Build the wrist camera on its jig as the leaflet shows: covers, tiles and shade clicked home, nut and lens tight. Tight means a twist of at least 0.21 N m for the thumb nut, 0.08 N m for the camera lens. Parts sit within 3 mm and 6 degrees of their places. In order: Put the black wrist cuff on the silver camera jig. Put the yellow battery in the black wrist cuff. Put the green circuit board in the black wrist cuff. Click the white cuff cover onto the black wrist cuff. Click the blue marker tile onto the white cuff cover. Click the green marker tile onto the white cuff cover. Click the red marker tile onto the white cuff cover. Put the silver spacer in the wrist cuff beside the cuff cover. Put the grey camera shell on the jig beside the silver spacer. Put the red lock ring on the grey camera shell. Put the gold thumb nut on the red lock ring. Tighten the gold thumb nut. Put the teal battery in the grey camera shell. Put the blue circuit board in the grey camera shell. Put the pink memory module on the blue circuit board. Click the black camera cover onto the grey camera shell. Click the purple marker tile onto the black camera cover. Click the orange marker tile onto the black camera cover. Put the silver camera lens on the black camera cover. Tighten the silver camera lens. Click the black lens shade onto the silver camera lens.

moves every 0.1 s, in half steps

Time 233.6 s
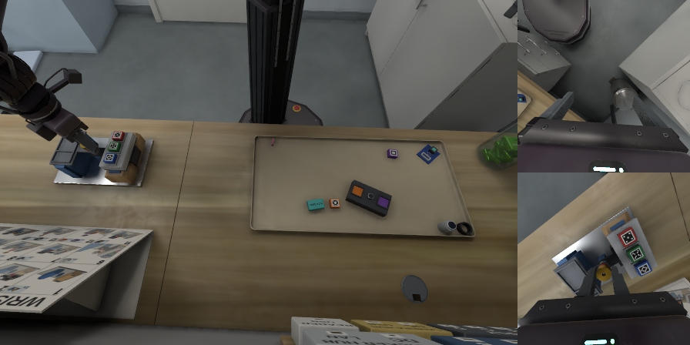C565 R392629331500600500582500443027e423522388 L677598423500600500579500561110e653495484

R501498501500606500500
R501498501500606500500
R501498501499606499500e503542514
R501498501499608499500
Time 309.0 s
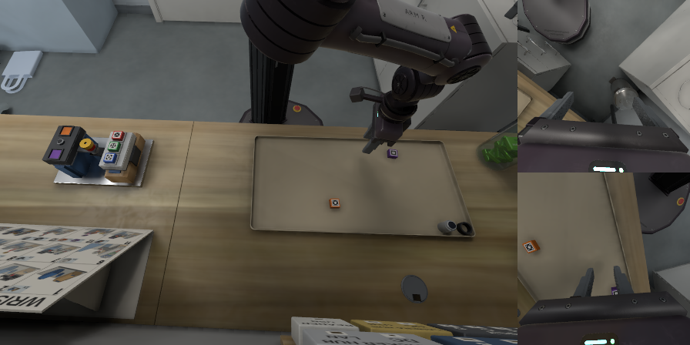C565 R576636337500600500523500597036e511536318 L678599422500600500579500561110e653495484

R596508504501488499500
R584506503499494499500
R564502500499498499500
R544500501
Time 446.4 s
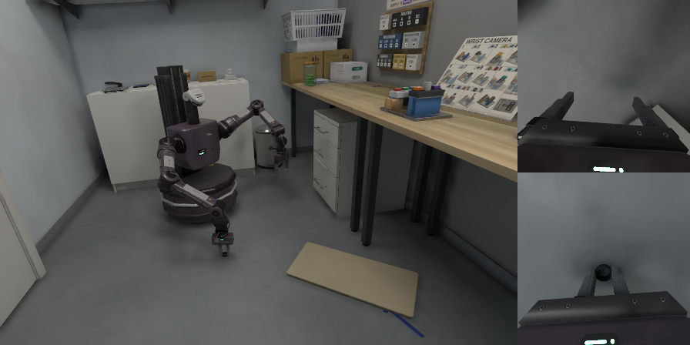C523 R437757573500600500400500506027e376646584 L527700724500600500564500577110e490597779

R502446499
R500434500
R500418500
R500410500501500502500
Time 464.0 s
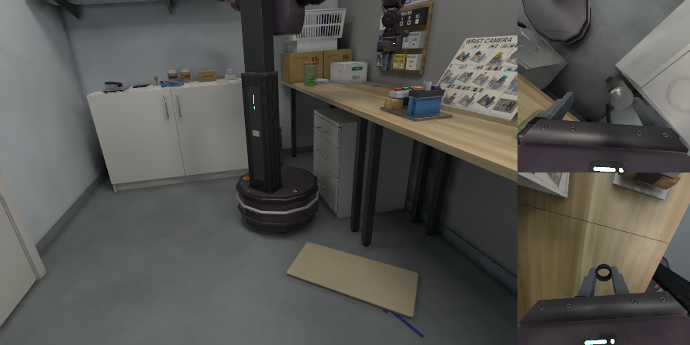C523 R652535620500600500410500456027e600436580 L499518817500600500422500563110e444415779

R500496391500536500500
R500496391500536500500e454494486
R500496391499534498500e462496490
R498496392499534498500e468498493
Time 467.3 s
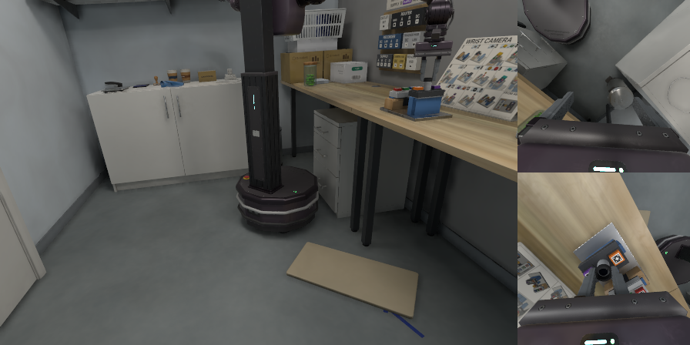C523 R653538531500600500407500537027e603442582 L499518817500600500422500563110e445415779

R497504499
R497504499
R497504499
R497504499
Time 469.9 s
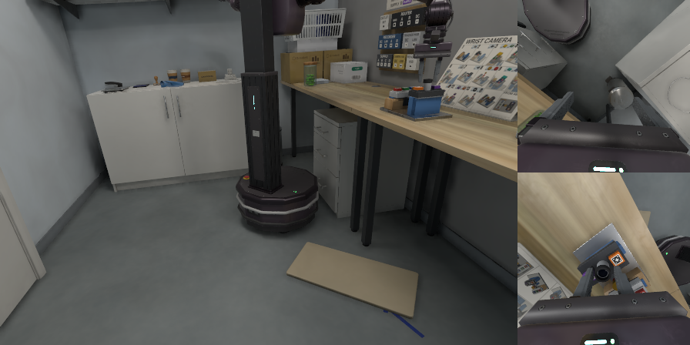C523 R653539531500600499407500537037e603442582 L499518817500600500422500563110e445415779

R498468501
R493456500
R486448497502500499533
R469438494
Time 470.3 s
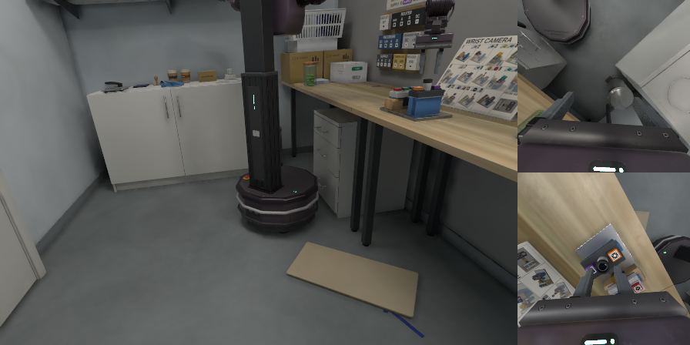C523 R652530531500600500407500537037e600437580 L499518817500600500422500563110e445415779

R457430494
R443432491500500500500
R438442492e444450493
R445458492
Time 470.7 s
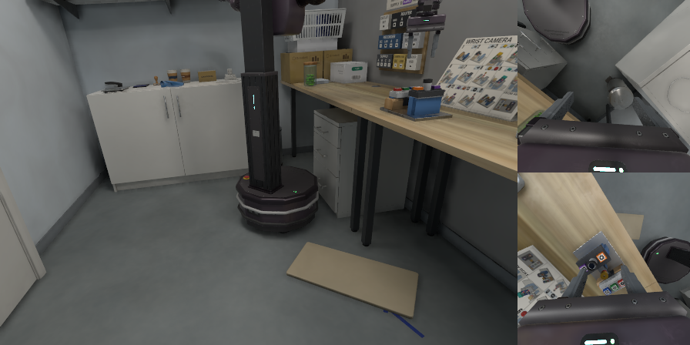C523 R641516529500600499407500537070e588426578 L499518817500600500422500563110e445415779

R459472494
R477486499
hold
hold
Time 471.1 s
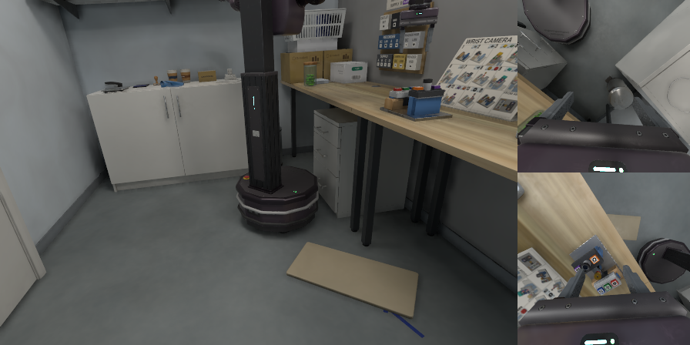C523 R635512529500600500407500537070e582423578 L499518817500600500422500563110e445415779

R499500498
hold
B496501500
B490503501
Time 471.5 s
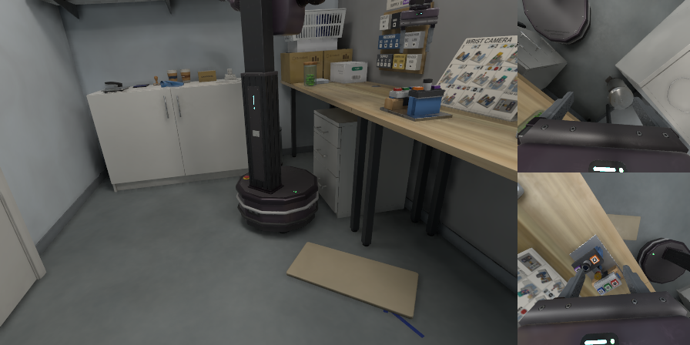C523 R635513528500600500407500537070e582423577 L499518817500600500422500563110e444415779

B482506501
B474508502
B467510502
B461512502
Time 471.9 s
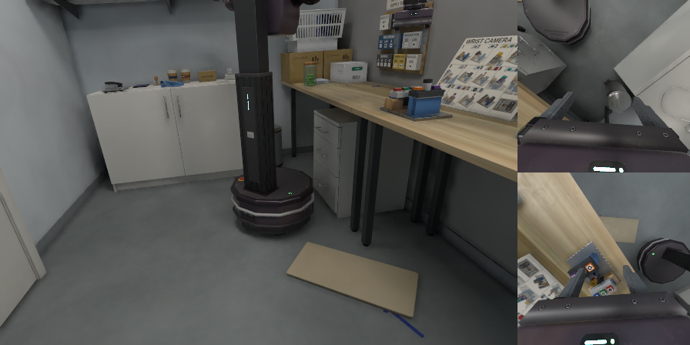C523 R627512523500600500407500536070e573423571 L489518811500600500422500563110e434415772

B455514502
B450515503
B446516504
B441518504
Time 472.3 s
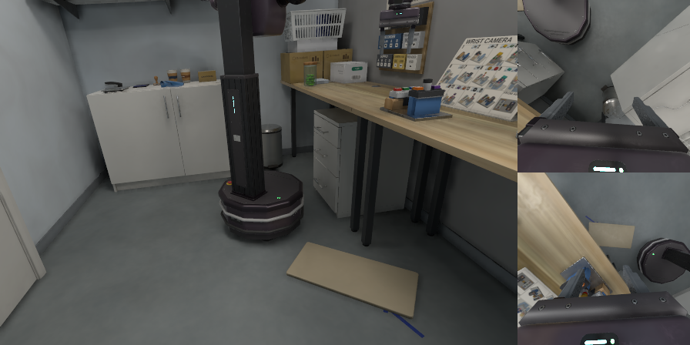C523 R610513511500600500407500536070e556423559 L469518798500600500422500562110e415415759

B438519504
B435520504
B433520504
B432520504
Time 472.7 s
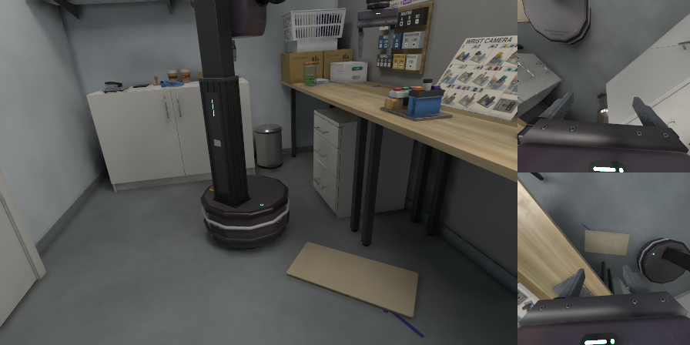C523 R587512496500600500406500534070e533423543 L443518781500600500421500561110e389415741

B433520504
B433520504
B435520504
B437519504
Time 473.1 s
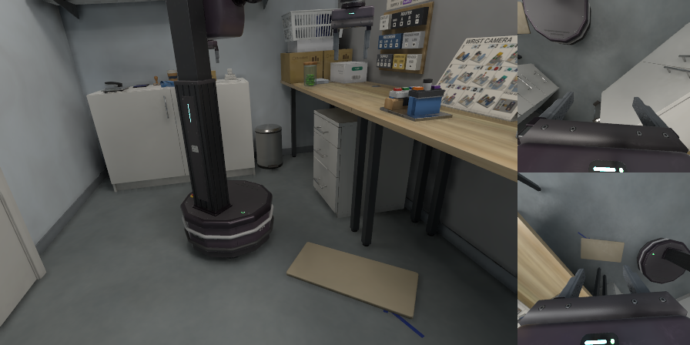C523 R564513479500600500406500533070e509423526 L416517762500600500420500560110e363415722

B440518504
B445517504
B450515503
B454514503
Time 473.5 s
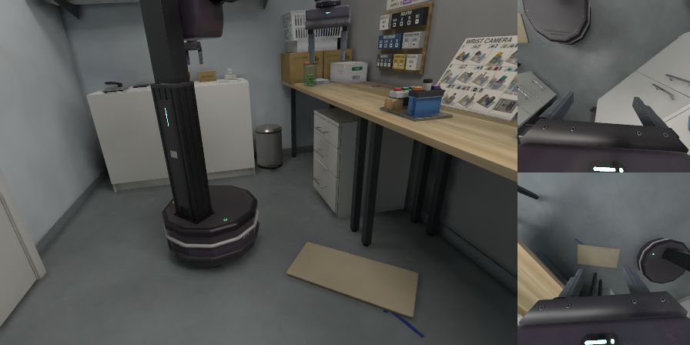C523 R544512465500600500405500532070e489423512 L393517747500600500419500559110e341415706

B460512503
B467510502
B474508501
B481506501
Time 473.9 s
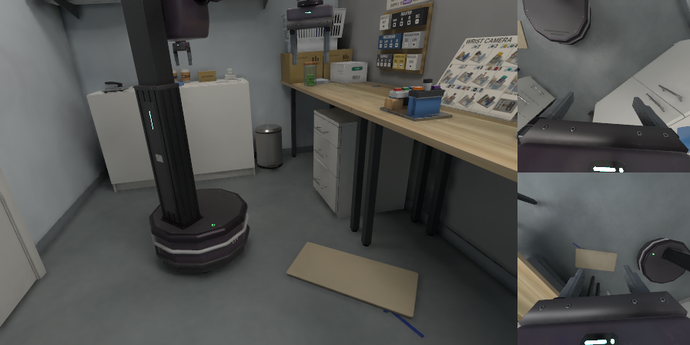C523 R532512456500600500405500532070e477423503 L379517737500600500419500559110e328415696

B488504501
B495501501
B497498500
B493493501
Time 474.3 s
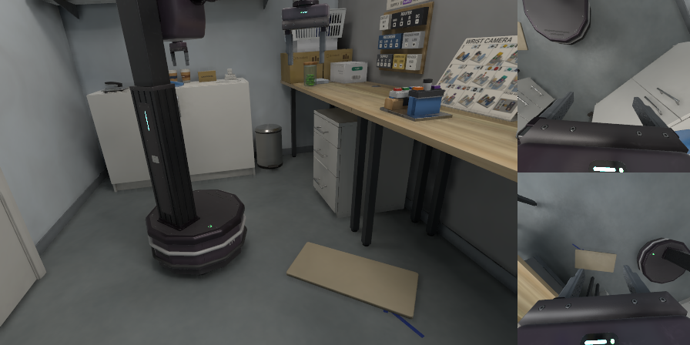C523 R530512455500600500405500531070e475423500 L377518735500600500419500558110e325415694

B487489501
B482484502
B477480502
B472476503
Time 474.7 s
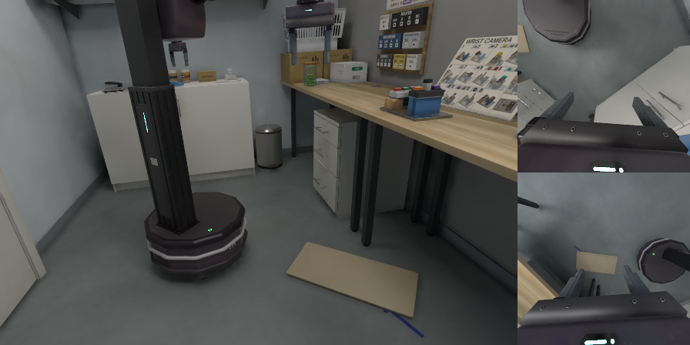C523 R532512446500600500405500531070e476423491 L377518725500600500419500558110e325415683

B468472503
B464468503
B460465504
B457462504
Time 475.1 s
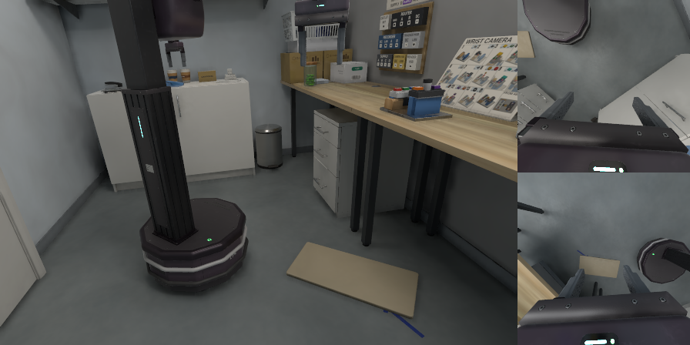C523 R535512427500600500405500530070e479423471 L378518705500600500418500557110e327415662

B454459504
B452457504
B449455505
B448454505
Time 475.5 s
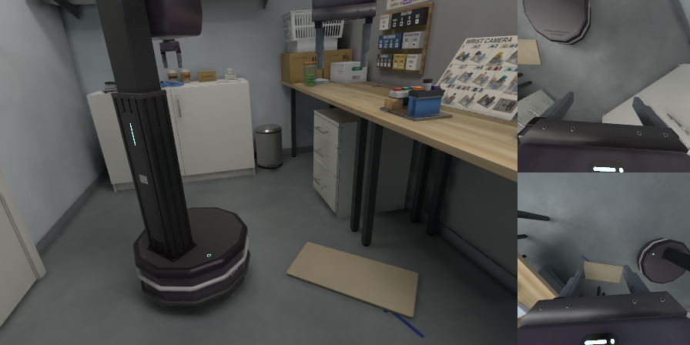C523 R541512400500600500404500529070e484423444 L379518676500600500417500556110e329415633

B447453505
B447452505
B446452506
B447453506
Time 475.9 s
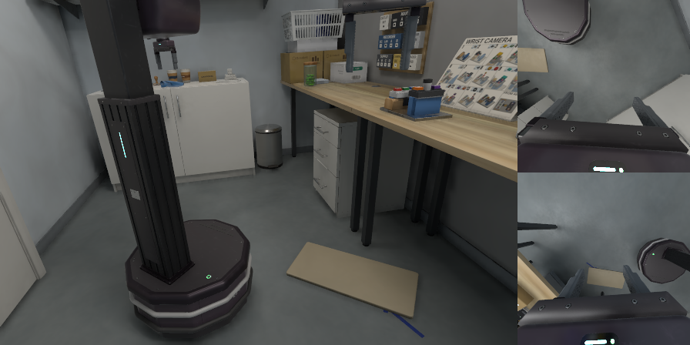C523 R547512371500600500404500527070e489423414 L381518644500600500416500555110e331415600

B448454505
B449455504
B451457504
B453459505
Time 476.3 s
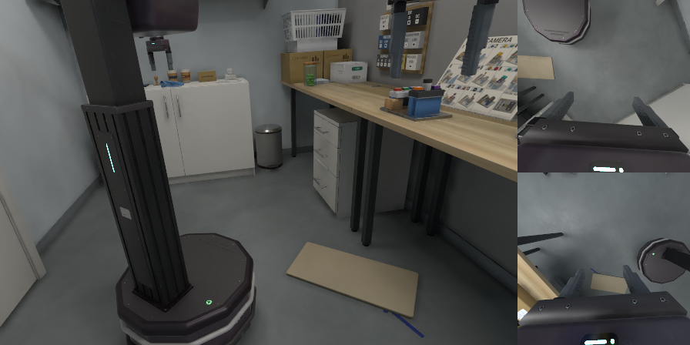C523 R553513343500600500403500526070e495423386 L384517614500600500416500554110e334415569

B456462505
B460464504
B464468503
B468471503
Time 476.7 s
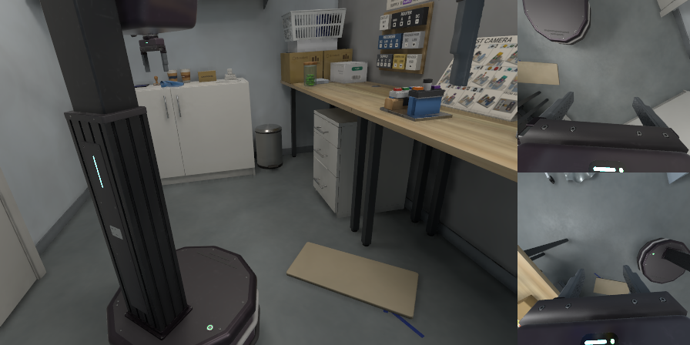C523 R559513321500600500403500524070e500423363 L386517589500600500415500552110e337415545

B472475503
B477479502
B481484502
B486488501
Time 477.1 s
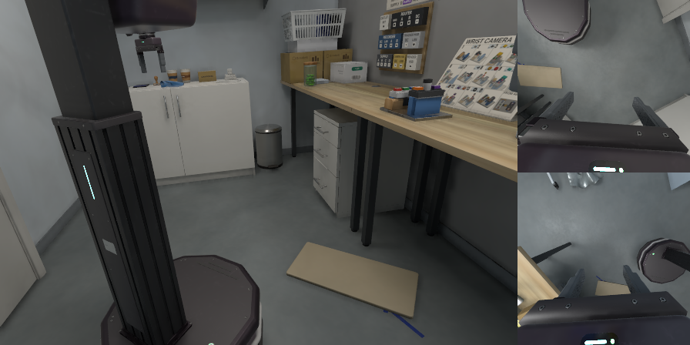C523 R562513308500600500403500524070e503423349 L387517575500600500414500552110e339415530

B492493501
B497497500
hold
hold
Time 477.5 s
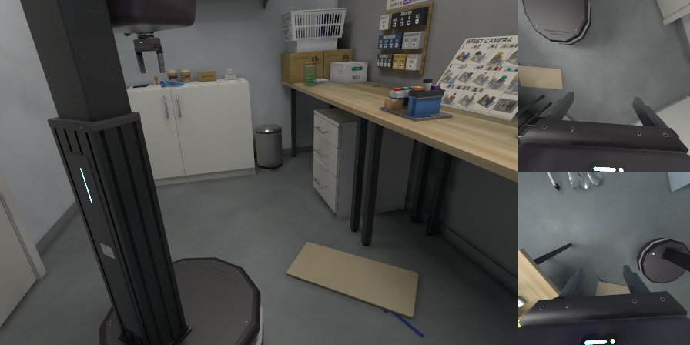C523 R563512305500600500403500524070e503423347 L387518572500600500414500552110e339415527

hold
hold
hold
hold
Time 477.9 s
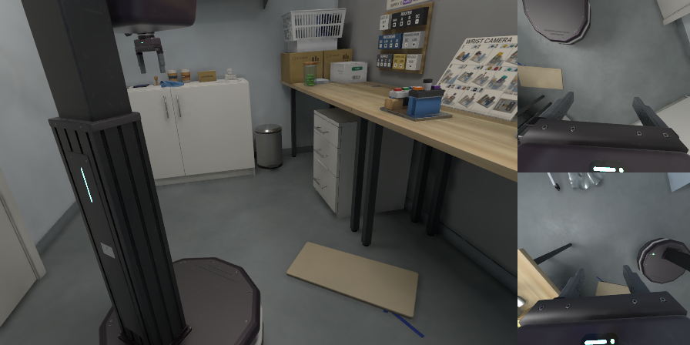C523 R563513305500600500403500524070e504423347 L388518572500600500414500552110e339415527

hold
hold
R499500503
R509510513500496500500
